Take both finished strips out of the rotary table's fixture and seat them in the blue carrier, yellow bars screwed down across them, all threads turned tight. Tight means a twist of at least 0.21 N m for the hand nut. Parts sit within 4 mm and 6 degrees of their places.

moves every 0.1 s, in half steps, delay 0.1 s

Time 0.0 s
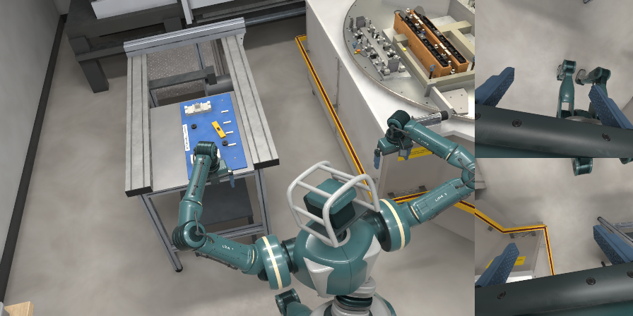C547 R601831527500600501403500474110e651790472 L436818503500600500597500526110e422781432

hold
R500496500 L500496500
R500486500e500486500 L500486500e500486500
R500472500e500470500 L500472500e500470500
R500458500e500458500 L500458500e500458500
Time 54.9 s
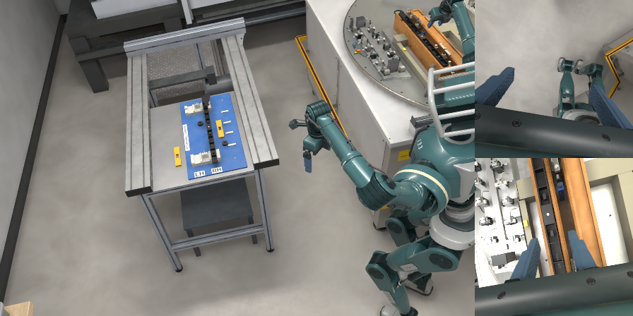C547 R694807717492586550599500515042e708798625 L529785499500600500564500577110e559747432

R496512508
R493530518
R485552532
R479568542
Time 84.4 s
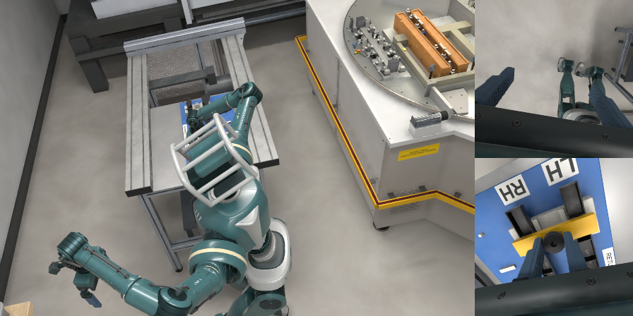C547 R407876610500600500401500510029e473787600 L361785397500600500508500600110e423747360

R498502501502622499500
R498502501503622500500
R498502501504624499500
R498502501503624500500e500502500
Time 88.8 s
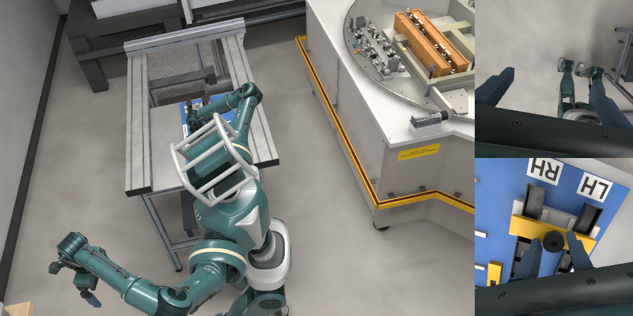C547 R407876610500600500431500427037e473787600 L361785397500600500508500600110e423747360

R500500500500478500500
R500500500501560502500
R500500500503608500500e504500499
R500500500503620500500
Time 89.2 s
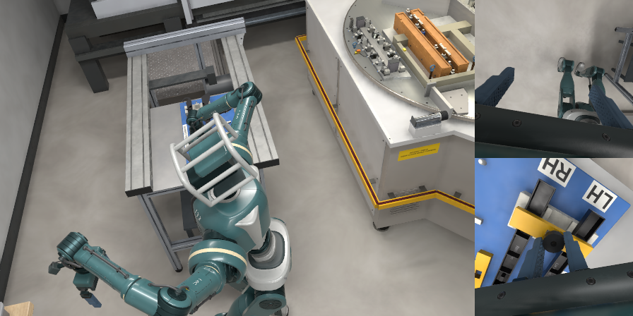C547 R407876610500600500430500428029e473787600 L360785397500600500508500600110e423747360

R500500500503622500500
R500500500502624499500
R500500500502624499500e498504501
R500500500503624500500
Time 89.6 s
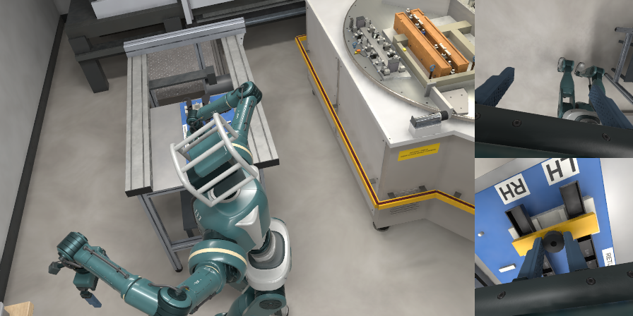C547 R407876610500600500400500509029e473787600 L360785397500600500508500600110e423747360

R499500498503624500500
R499500498503624500500
R497500500503624500500e498506501
R497500500501622502500
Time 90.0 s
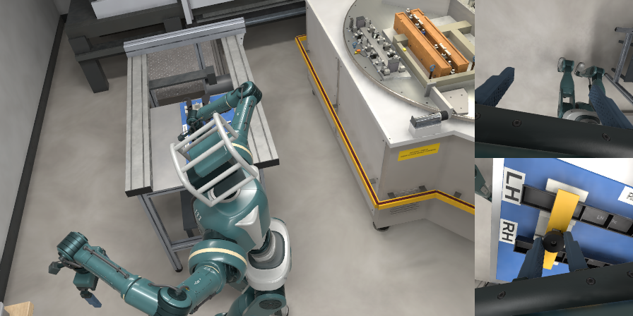C547 R407876610501600500446500584029e473786600 L360785397500600500508500600110e423747360

R497500500501624502500
R498500501503624500500
R497500502504622502500
R497500502506622501500e500502500
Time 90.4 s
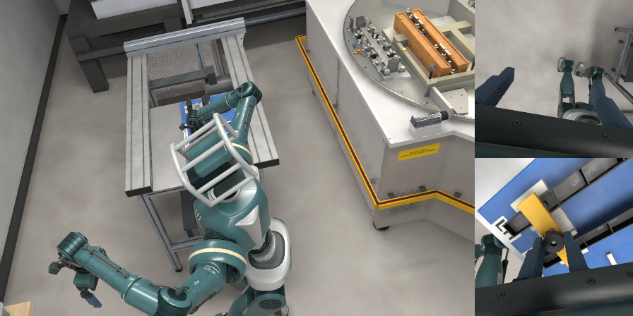C547 R407876610501600499532501595029e473786600 L361785397500600500508500600110e423747360

R497500502504624499500
R497500502503624500500
R498500504504622499500
R498500504504622499500e498504501
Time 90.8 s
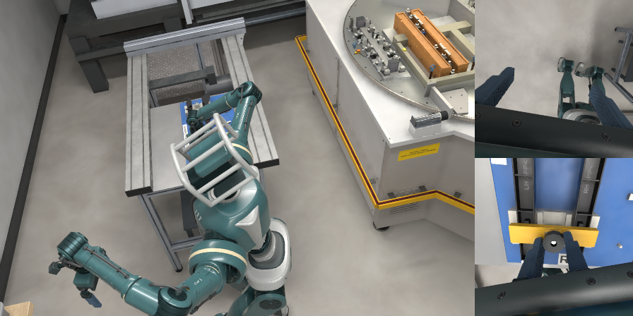C547 R407876609500600499594500534029e473786600 L361785397500600500508500600110e423747360

R500500503504624499500
R500500503504624499500
R500500503503624500500
R500500503503622500500e500502500
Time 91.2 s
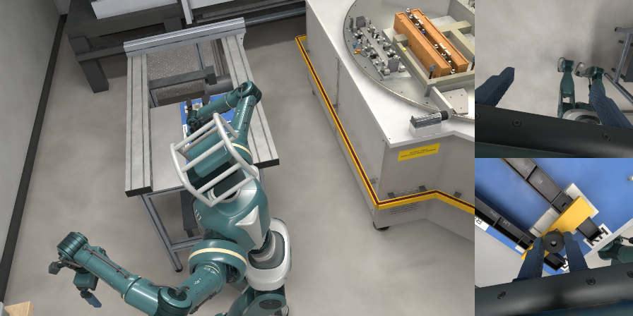C547 R407876609500600500585500448029e473786600 L360785397500600500508500600110e423747360

R500500503503620500500
R500500503503608500500
R500500503503566500500
R501500502502526499500
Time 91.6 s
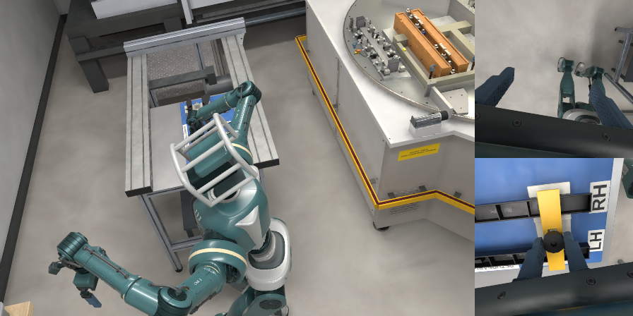C547 R407876610500600500522500402029e472786600 L360785397500600500508500600110e423747360

hold
hold
R501500502500454500510
R501500502500408500508
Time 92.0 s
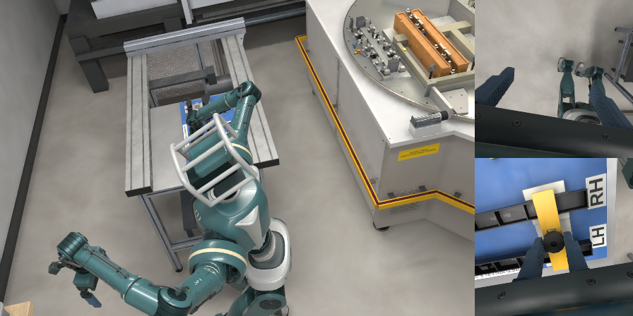C547 R407876610500600500520500402030e472786600 L360785397500600500508500600110e423747360

R500500500500384500500e503506500
R499500498498380501500
R499500498497378500500
R500502500499378498500
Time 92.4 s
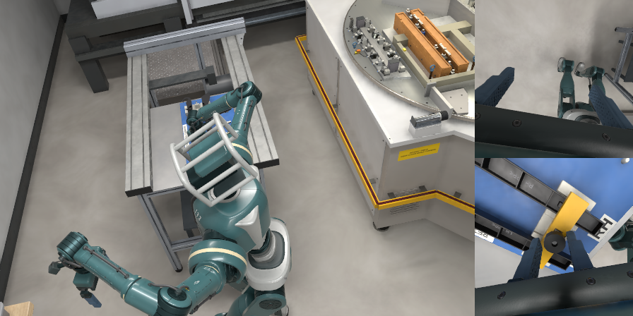C547 R407876610500600500586500449037e473786600 L360785397500600500508500600110e423746360

R500502500499376498500
R500500500497376500500e503504500
R500498500497376500500
R500500500498376501500
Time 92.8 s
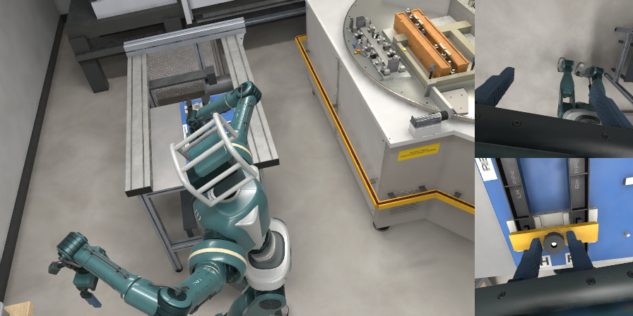C547 R407876610500600500593500536037e472786600 L360785397500600500508500600110e423746360

R500500500498378501500
R500500500498378501500e504504499
R500500500499376498500
R500500500499376498500
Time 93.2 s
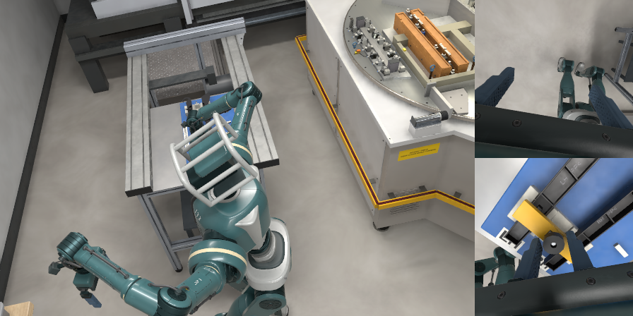C547 R407876610500600500530500595037e473786600 L360785397500600500508500600110e423747359

R500500500497378500500
R500500500497378500500
R500500500498376501500e504504499
R500500500498376501500
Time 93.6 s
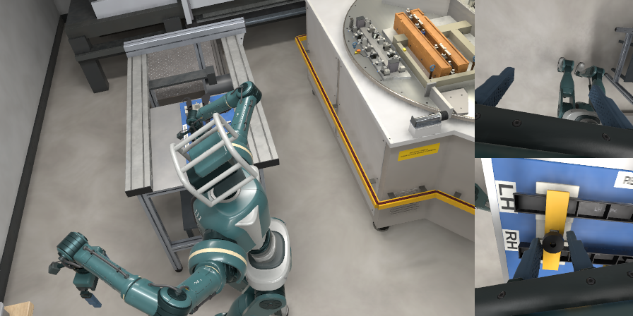C547 R407876610500600500444500583037e472786600 L360785397500600500508500600110e423747360

R500500500497378500500
R500500500499378498500
R500500500499378498500e503502500
R500500500497376500500
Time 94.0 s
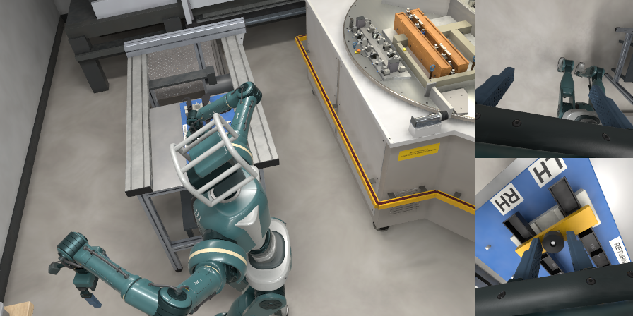C547 R407876610500600500400500508037e473787600 L360785397500600500508500600110e423747360

R500500500497376500500
R500502500497378500500
R500500500498382501500e500504500
R500500500498400501483
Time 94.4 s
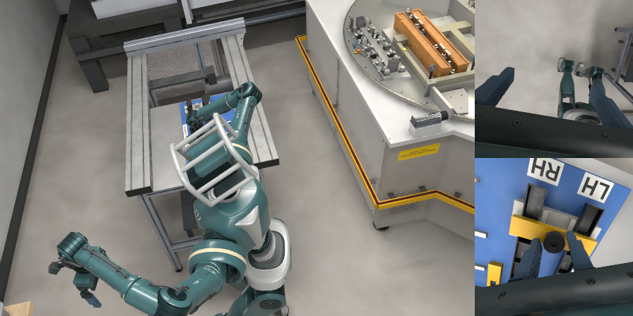C547 R407876610500600500431500427037e473787600 L360785397500600500508500600110e423747360

R500500500500478500500
R500500500502562499500
R500500500502608499500e498504501
R500500500503620500500
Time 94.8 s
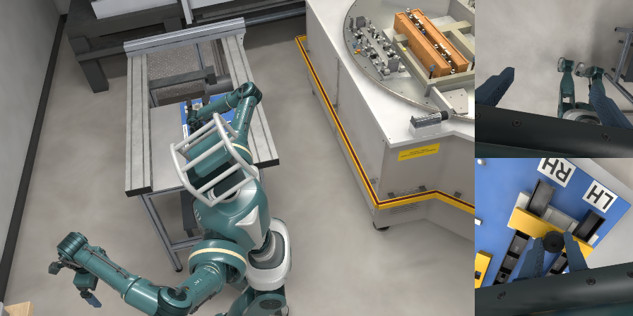C547 R407876610500600500430500428029e473787600 L360785397500600500508500600110e423747360

R500500500503622500500
R500500500502624499500
R500500500502624499500e500502500
R500500500502624499500
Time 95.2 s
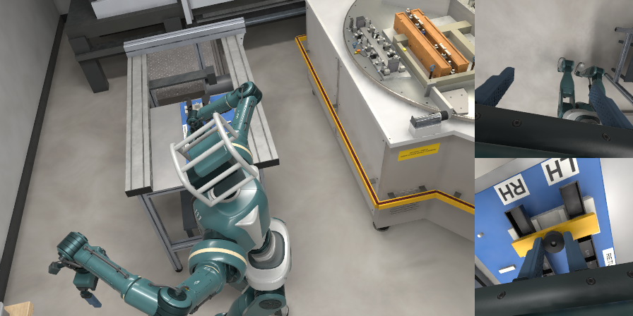C547 R407876610500600500400500510029e473787600 L360785397500600500508500600110e423746359

R500500500502622499500
R499500498503624500500
R497500500503624500500e498504501
R497500500503624500500
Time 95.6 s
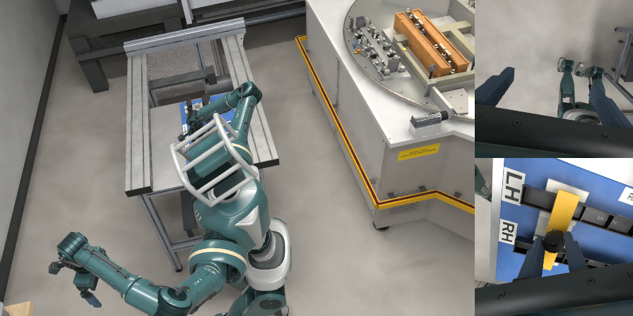C547 R407876610500600500446500584029e473786600 L360785397500600500508500600110e423747360

R498500501503622500500
R498500501503622500500
R498500501503624500500e500502500
R497500502503624500500
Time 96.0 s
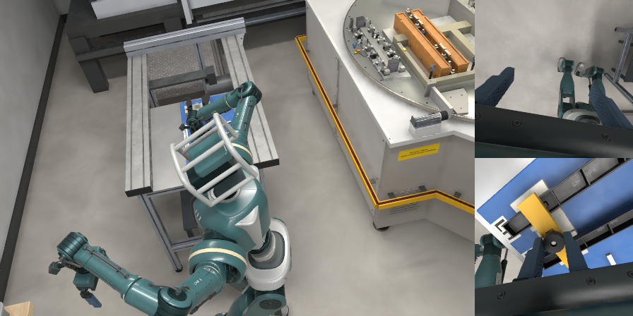C547 R407876610500600499531501595029e473786600 L360785397500600500508500600110e423747360

R497500502504624499500
R497500502504624499500
R498500504504624499500e498504501
R500500503504624499500
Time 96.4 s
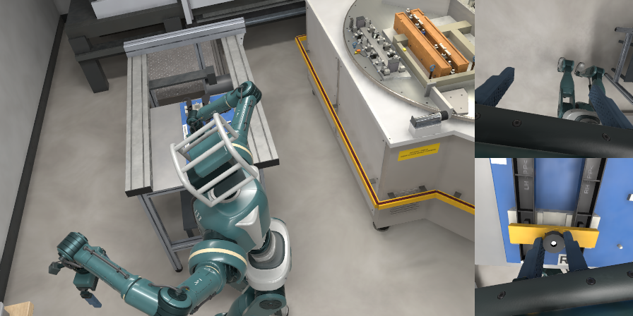C547 R407876609500600499594500534029e472786600 L361785397500600500508500600110e423747360

R500500503504624499500
R500500503504622499500
R500500503503622500500
R500500503503622500500e500504500
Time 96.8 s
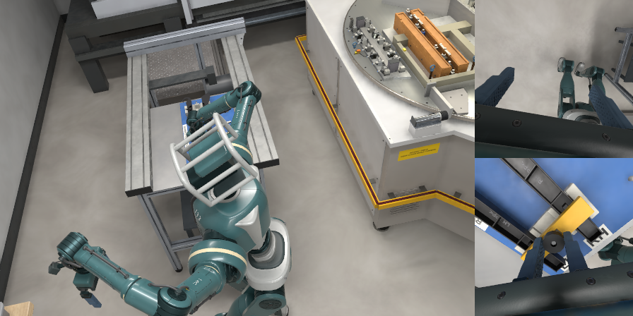C547 R407876609500600500585500448029e472786600 L360785397500600500508500600110e423746359

R500500503503620500500
R500500503503600500510
R500500503501522502508
R500500500500438500500
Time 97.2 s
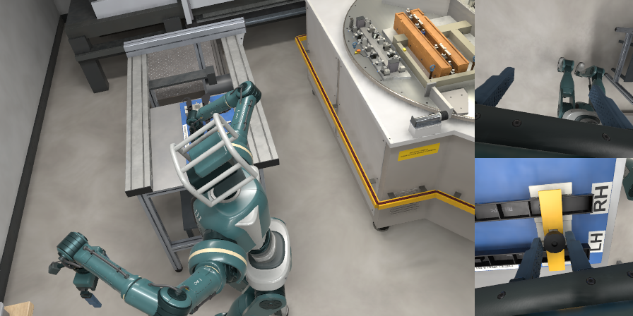C547 R407876610500600500527500404038e472786600 L360785397500600500508500600110e423747360

R502500499499392498500
R500500500499380498500e503504500
R500502500497378500500
R500502500497376500500
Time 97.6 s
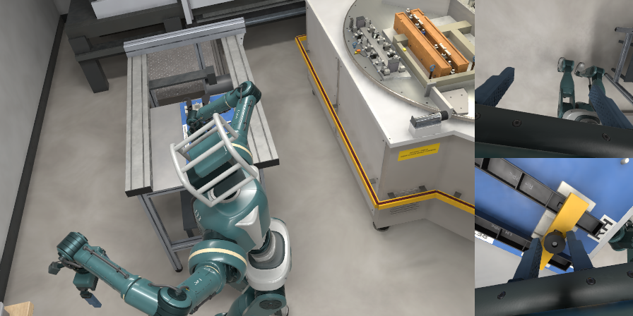C547 R407876610500600500586500449037e472786600 L360785397500600500508500600110e423747360

R500500500498376501500
R499498498498378501500e504502499
R500500500500378500500
R500500500499376498500
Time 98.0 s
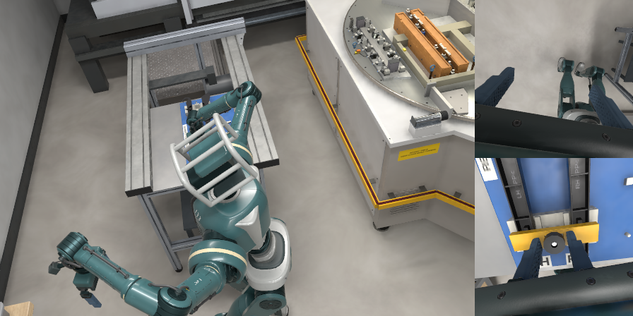C547 R407876610500600500593500536037e472786600 L360785397500600500508500600110e423747360

R502500499499376498500e503504500
R500500500497378500500
R500500500497378500500
R500500500497378500500
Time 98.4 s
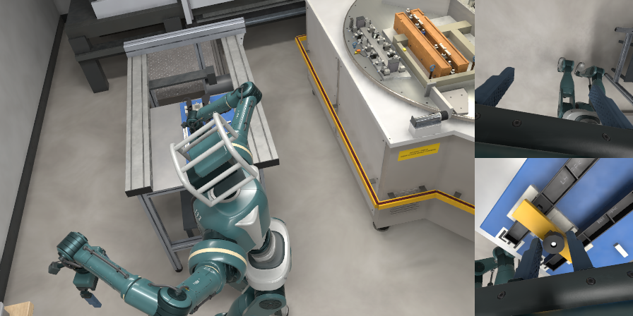C547 R407876610500600500530500595037e473787600 L360785397500600500508500600110e423746360

R500500500498376501500
R500500500498376501500e500504500
R500500500499378498500
R500500500499376498500
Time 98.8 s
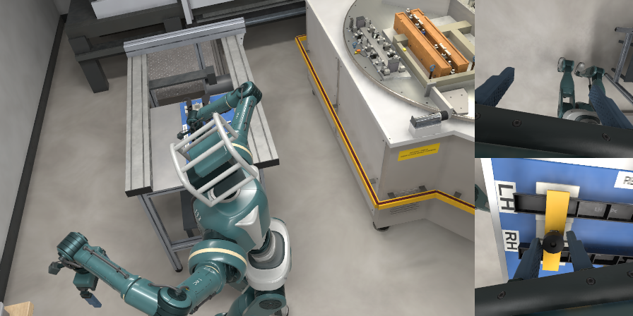C547 R407876610500600500444500583037e473787600 L360785397500600500508500600110e423747360

R500500500497376500500e503506500
R500500500497376500500
R500500500497378500500
R500500500497378500500
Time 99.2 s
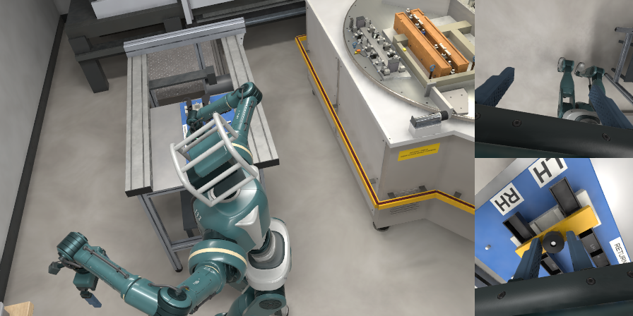C547 R407876610500600500400500508037e473787600 L360785397500600500508500600110e423746360

R500500500498376501500
R500500500498378501500
R500500500499382498500e503506500
R500500500499392498500
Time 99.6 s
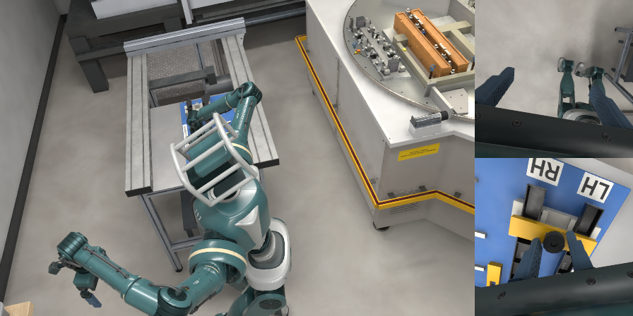C547 R407876610500600500431500427037e473787600 L360785397500600500508500600110e423747360

R500500500500432500500
R500500500500474500500
hold
hold
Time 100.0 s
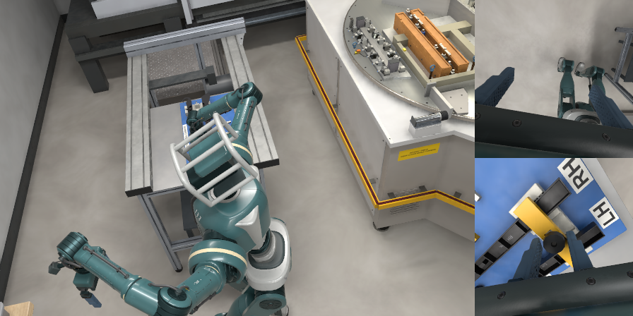C547 R407876610500600500466500406037e473787600 L360785397500600500508500600110e423747360

R500500500500546500483
R500500500501592502500
R500500500503616500500
R500500500502620499500e498504501
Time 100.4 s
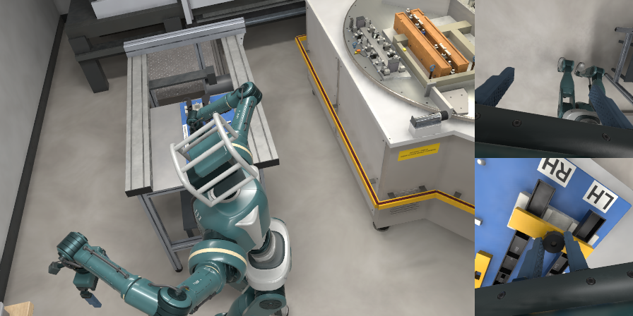C547 R407876610500600500430500428029e473787600 L360785397500600500508500600110e423747360

R500500500502622499500
R500500500503624500500
R500500500503624500500
R500500500503622500500e500502500
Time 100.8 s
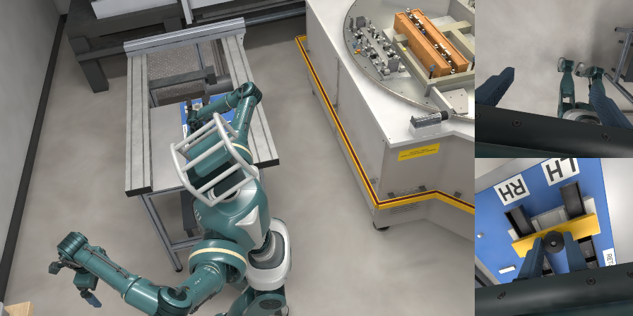C547 R407876610500600500400500510029e473787600 L360785397500600500508500600110e423746360

R500500500503624500500
R498500501503624500500
R498500501503624500500
R498500501503624500500e500500500
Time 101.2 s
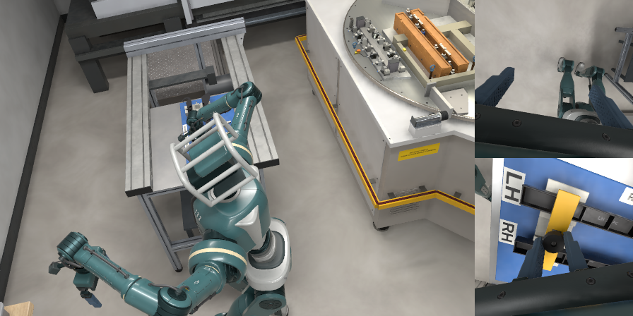C547 R407877610500600500445500584029e473787600 L361785397500600500508500600110e423747360

R498500501503624500500
R498500501504622502500
R498500501504624502500e504502499
R498500501504624499500
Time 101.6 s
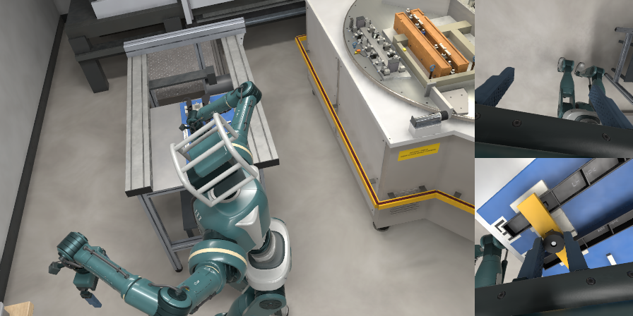C547 R407877610500600500532500595029e472786600 L361785397500600500508500600110e423747360

R498500501504624499500
R498500501504622499500
R500500503503622500500
R500500503503624500500e500502500
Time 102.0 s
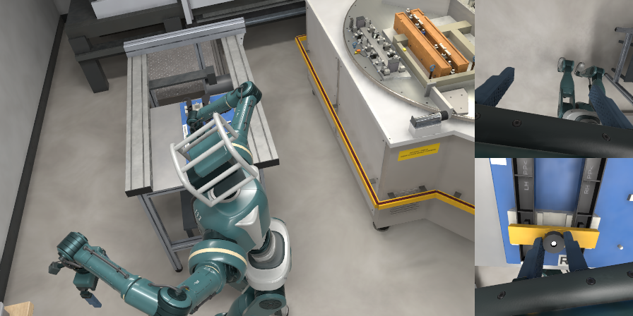C547 R407877610500600500594500535029e473786600 L360785397500600500508500600110e423746360

R500500503503624500500
R500500503503624500500
R500500503502624499500
R500500503502622499500e498504501
